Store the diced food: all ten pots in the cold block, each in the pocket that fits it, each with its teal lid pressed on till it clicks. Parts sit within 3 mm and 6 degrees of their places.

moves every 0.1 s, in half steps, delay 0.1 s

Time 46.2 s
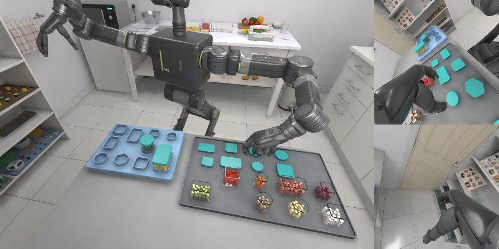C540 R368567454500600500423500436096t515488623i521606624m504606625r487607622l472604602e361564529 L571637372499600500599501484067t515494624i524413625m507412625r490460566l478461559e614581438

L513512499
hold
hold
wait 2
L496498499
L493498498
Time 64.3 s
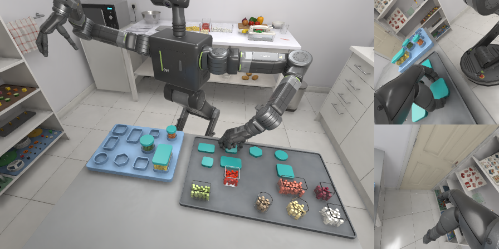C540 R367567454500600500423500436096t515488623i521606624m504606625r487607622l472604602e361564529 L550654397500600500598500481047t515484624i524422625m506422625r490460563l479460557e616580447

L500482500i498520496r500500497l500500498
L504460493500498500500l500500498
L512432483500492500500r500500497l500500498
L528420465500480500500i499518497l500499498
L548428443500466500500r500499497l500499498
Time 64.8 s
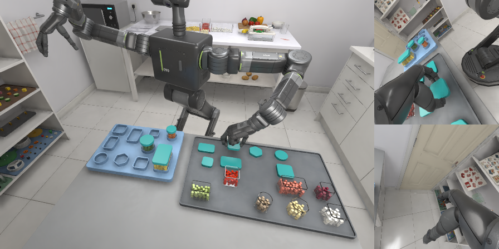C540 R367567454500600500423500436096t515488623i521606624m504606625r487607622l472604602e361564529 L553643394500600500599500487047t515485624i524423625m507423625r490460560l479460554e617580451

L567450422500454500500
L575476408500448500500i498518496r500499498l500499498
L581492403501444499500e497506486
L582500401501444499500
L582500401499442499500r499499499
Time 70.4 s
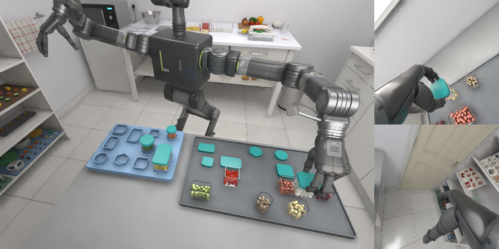C540 R368567454500600500423500436096t515488623i521606624m504606625r487607622l472604602e361564529 L581615332500600500521500598047t515485624i524423625m505423625r490457556l478458551e609582428

L369498543
L368498541501498501500
L371498541
L371498541
L371498541
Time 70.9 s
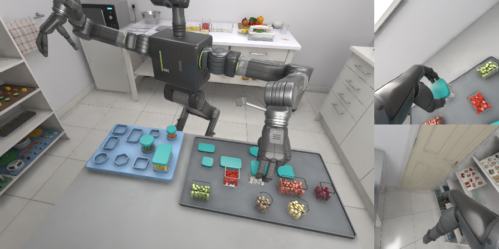C540 R367567454500600500423500436096t515488623i521606624m504606625r487607622l472604602e361564529 L549615342500600500520500598047t515485624i524423625m505423625r490457556l478458551e605583421

L371498541500500500500
L368500541e446500433
L369498540e435496429
L372496540
L372498543
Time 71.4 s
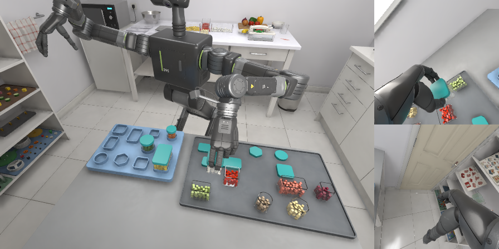C540 R367567454500600500423500436096t515488623i521606624m504606625r487607622l472604602e361564529 L517614352500600500520500598047t515485624i524423625m505423625r490457556l478458551e591583405

L373498541
L372498543
L371498541e385494441
L373498541e381490451
L373504541500498500500
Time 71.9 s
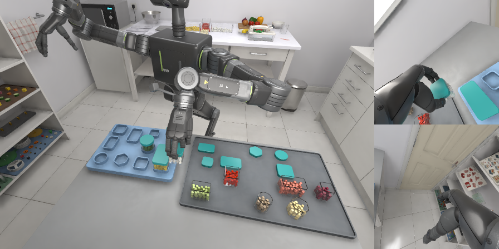C540 R367567453500600500423500436096t515488623i521606624m504606625r487607622l472604602e361564529 L485615362500600500520500598047t515485624i524423625m505423625r490457556l478458551e564582389

L376512542
L389534538
L406554532
L439570523e439528497
L469566514
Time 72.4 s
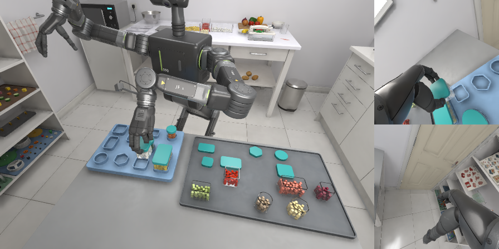C540 R367568454500600500423500436096t515488623i521606624m504606625r487607622l472604602e361564529 L456623371501600501519499598047t515485624i524423625m505423625r490457556l478458551e538586385

L493548504
L499528501
hold
hold
hold
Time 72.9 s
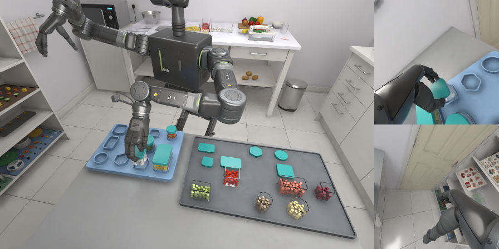C540 R367567454500600500423500436096t515488623i521606624m504606625r487607622l472604602e361564529 L454632371500600500519500598047t515485624i524423625m505423625r490457556l478458551e537590385

hold
hold
L504498501
Li498518496m501517495
L504502501500498503500
L504506501500496503500
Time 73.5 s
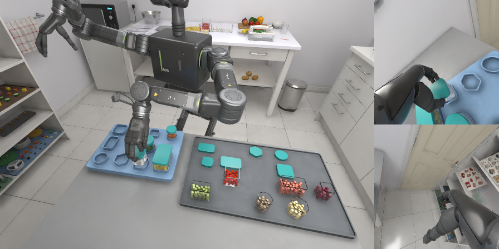C540 R367568454500600500423500436096t515488623i521606624m504606625r487607622l472604602e361564529 L454632371500600500518500598047t515485624i523423625m507423625r490457556l478458551e537590385

L504510501
L503510500
L501510501
L501510501
L501510501
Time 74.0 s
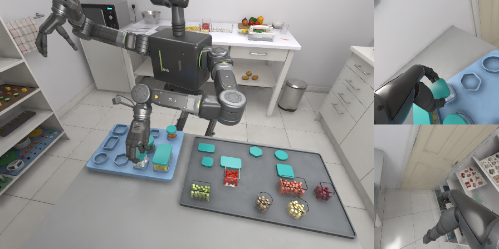C540 R367568454500600500423500436096t515488623i521606624m504606625r487607622l472604602e361564529 L454635372499600500517500599047t515485624i523423625m507423625r490457556l478458551e538592385

L503510500
L503510500
L503510500
hold
hold
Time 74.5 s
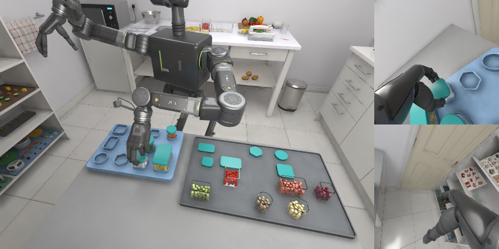C540 R367567454500600500423500436096t515488623i521606624m504606625r487607622l472604602e361564529 L454638371499600500517500599047t515485624i523423625m507423625r490457556l478458551e538593385

hold
Lt503472494i499514498m499513497
L501498501499500499500t501490499i500505499m500505499
Lt500501500i500499500m500499500
Lt500501500i500499500
L503496500t500501500i500498500m500498500
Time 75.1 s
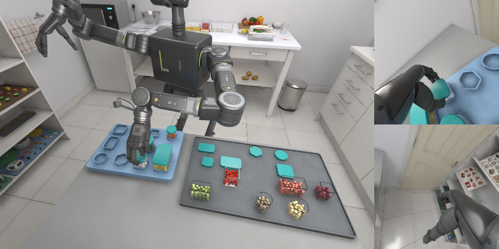C540 R367568454500600500423500436096t515488623i521606624m504606625r487607622l472604602e361564529 L454638371500600500517500599051t515487624i524422625m507422625r490457556l478458551e537593385

L503494500t500501500i500498500m500498500
L503484500t500505500i500494500m500494500r500501501l500501501
L508474500500502500500t500510500i500489500m500489500r500501502
L524462496500506500500i500490500m500490500r500502506l501502505
L545458490500512500500t500505500i500495500m500494500r500501504l501501504
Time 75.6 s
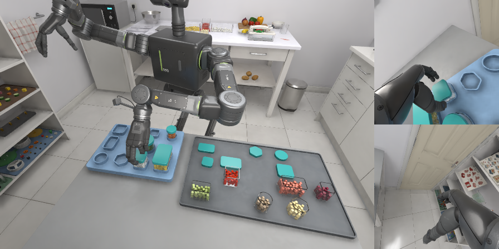C540 R367568454500600500423500436096t515488623i521606624m504606625r487607622l472604602e361564529 L455634371500600500519500598070t514496624i524411625m507411625r490459558l478460553e539591385

L578468483500524500500e596478507
L605486479501534499500r500502503l501501503e635484520
L625496477501538499500r500502503e659492538
L629498478501540501500t501499500r500501503e657496557
L631498480501540501500l500500502e653492572
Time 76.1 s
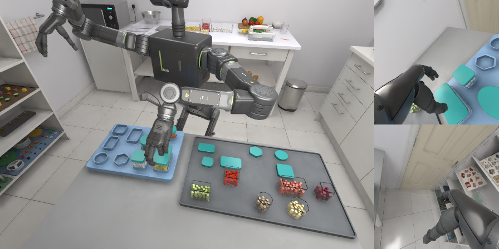C540 R367567453500600500423500436096t515488623i521606624m504606625r487607622l472604602e361564529 L480630366500600500545500590073t515497624i524410625m507409625r490461564l479461558e571588392

L630500483500540500500r500499501
L629496484500542500500r500499501
L632498487500542500500r500499501
L632498490500542500500
L632498490500542500500r500500501
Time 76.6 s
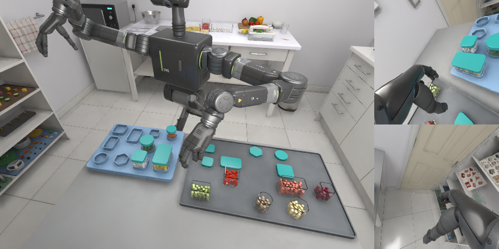C540 R367567454500600500423500436096t515488623i521606624m504606625r487607622l472604602e361564529 L513630363500600500573500569072t515497624i524410625m507409625r490460565l479461559e600585415

L629498493500542500500
L630500494501542499500
L629500498501542499500
L629500501500542500500e526496550
L629498504500542500500
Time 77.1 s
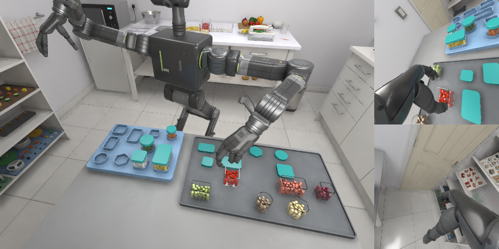C540 R367567454500600500423500436096t515488623i521606624m504606625r487607622l472604602e361564529 L545630362500600500592500539072t515497624i524410625m507409625r490460566l479461559e611581432

L627498505500542500500
L627498508501542499500
L629500509501544499500
L628504512501544499500
L624512514501542499500
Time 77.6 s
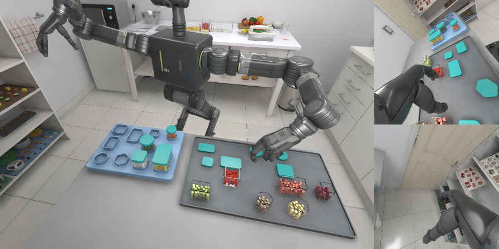C540 R368567454500600500423500436096t515488623i521606624m504606625r487607622l472604602e361564529 L578630364499600500600501504072t515497624i524410625m507409625r490460566l479461559e613581437

L611526515500536497500
L593540513500532497500
L562538510500522497500
L532526505503512497500
L511512503
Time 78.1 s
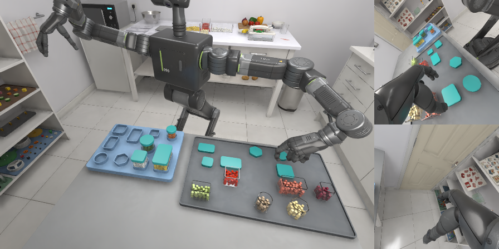C540 R368567454500600500423500436096t515488623i521606624m504606625r487607622l472604602e361564529 L599637367499600499598501482072t515497624i524410625m507409625r490460566l479461559e612582433

L501504501500502497500
hold
hold
hold
L497514500
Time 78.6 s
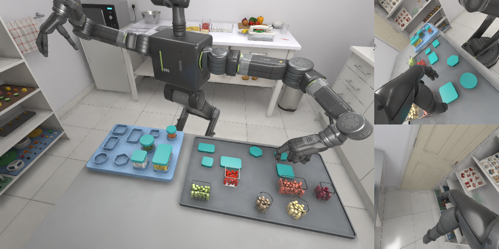C540 R368567454500600500423500436096t515488623i521606624m504606625r487607622l472604602e361564529 L599638367500600499598500481072t515497624i524410625m507409625r490460566l479461559e612582433

L497534500500502500500
L497552500
L497558500
L497554500
L500542500
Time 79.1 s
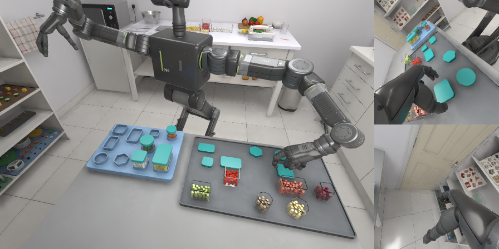C540 R368567454500600500423500436096t515488623i521606624m504606625r487607622l472604602e361564529 L599650367500600500598500480072t515497624i524410625m507409625r490460566l479461559e611582431

L500526500
L497514500
hold
hold
hold
Lt500494500i500505500m499505500
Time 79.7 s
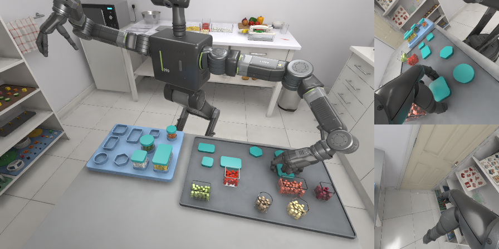C540 R368567454500600500423500436096t515488623i521606624m504606625r487607622l472604602e361564529 L599654367500600500598500480072t515497624i524410625m507410625r490460566l479461559e610583429

hold
Li500505500m500505500
Lt500495500i500505500m500505500
Lt500495500i500505500m500505500
Li500505500m500505500
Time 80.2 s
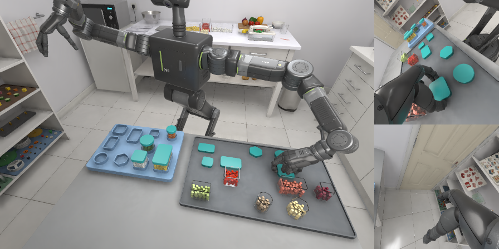C540 R368567454500600500423500436096t515488623i521606624m504606625r487607622l472604602e361564529 L599654367500600499598500480058t515490624i524417625m506417625r490460566l479461559e610583429

Lt500499500i500501500m500501500
Lt501486499i499506500m500505499r500500499l500499499
Lt502471495i499512498m500512497r500500497l500500498
Lt502463491i498518497m500517496l501500497
L499494501r500500497l501499497
L499484501t502464491i499520497m499519496r500500497l501499497
L493464498t503464491r500500497
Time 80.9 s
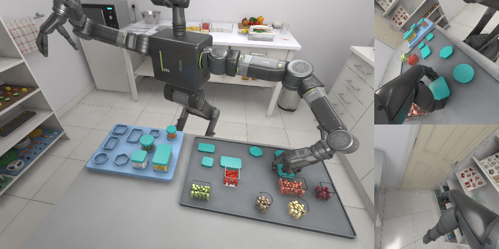C540 R368567454500600500423500436096t515488623i521606624m504606625r487607622l472604602e361564529 L599654367500600500598500481054t515487624i523418625m507418625r490460562l479460556e610583430

L483440497r500500497l500500498
L462424495
L435424490r500499497l500500498
L408442486
L390466481
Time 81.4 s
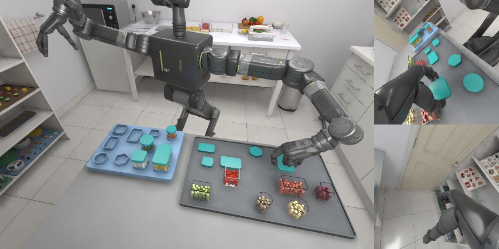C540 R368567454500600500423500436096t515488623i521606624m504606625r487607622l472604602e361564529 L590639365500600499598500481054t515487624i524419625m506419625r490460558l479460553e611581432

L382488478r500499499l500499499
L376496478
L375498479
L376498481r499499499l500499499
L389498482
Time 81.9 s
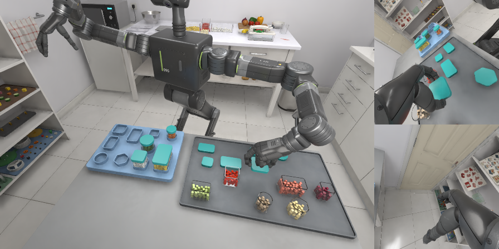C540 R367567454500600500423500436096t515488623i521606624m504606625r487607622l472604602e361564529 L561636360501600500598499480054t515487624i524419625m506419625r490459557l478459552e606583423

L404498484
L428498489
L458498494
L482498498
hold
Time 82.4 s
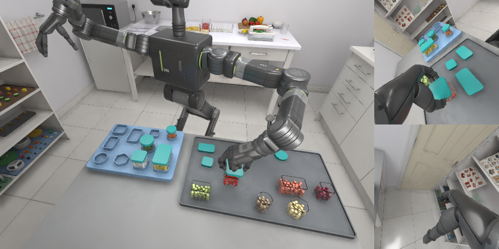C540 R367567453500600500423500436096t515488623i521606624m504606625r487607622l472604602e361564529 L542637357500600500598500480054t515487624i524419625m506419625r490458556l478458551e601585416

L499498501
hold
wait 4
L501498501
hold
hold
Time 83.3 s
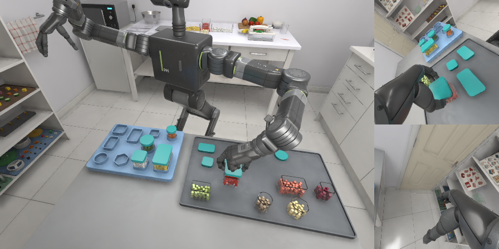C540 R367567454500600500423500436096t515488623i521606624m504606625r487607622l472604602e361564529 L542637357500600500598500480054t515487624i524419625m506419625r490458556l478458551e601585416

hold
L499500501
L500506500501498499500
L500510500
L500512500
L499510501
L499510501
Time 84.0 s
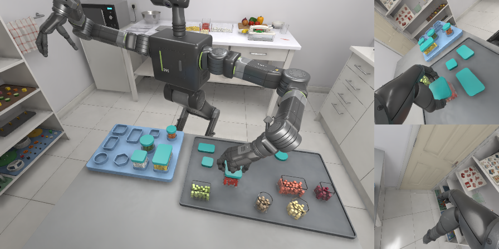C540 R367567454500600500423500436096t515488623i521606624m504606625r487607622l472604602e361564529 L543639357501600500598499481054t515487624i524419625m506419625r490458556l478458551e601585416

L499510501
L500510500
L500510500
L499510501t504463490i498520497r500499499
L499510501
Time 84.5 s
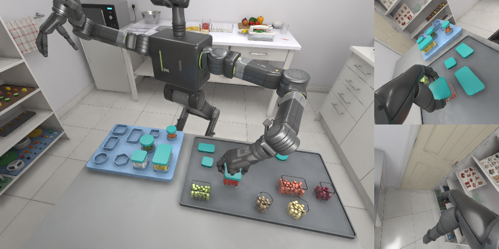C540 R367567454500600500423500436096t515488623i521606624m504606625r487607622l472604602e361564529 L543642357501600500598499481054t515487624i524419625m506419625r490458556l478458551e601586416

L499510501
L500514500
L500518500500500500500
L500520500
hold
